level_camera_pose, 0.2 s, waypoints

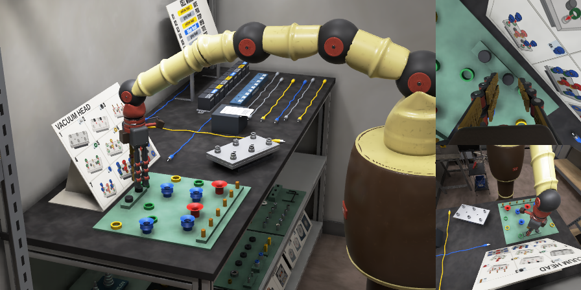R -254 939 1916, 0 100 0, -50 0 87, 39. Camera 1006, 0 40 92, 100 1 0
R437735729500600500450500587039

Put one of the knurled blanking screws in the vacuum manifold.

R437739729499600500451500587039
